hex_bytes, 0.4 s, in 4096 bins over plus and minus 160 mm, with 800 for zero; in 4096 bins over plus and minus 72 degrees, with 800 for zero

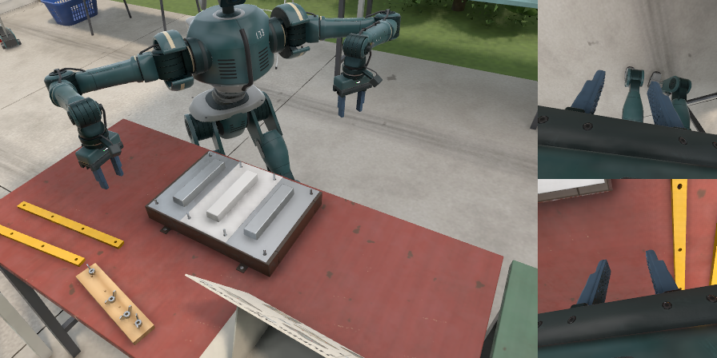R -465 708 829, 0 100 0, -44 0 -90, 48. L 223 698 1104, 0 100 -1, -90 0 -43, 57. Base. Camera 842, -3 66 75, 100 5 0

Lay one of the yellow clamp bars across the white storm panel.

54EB788C58008008008FD8008008008008008007AF800800800
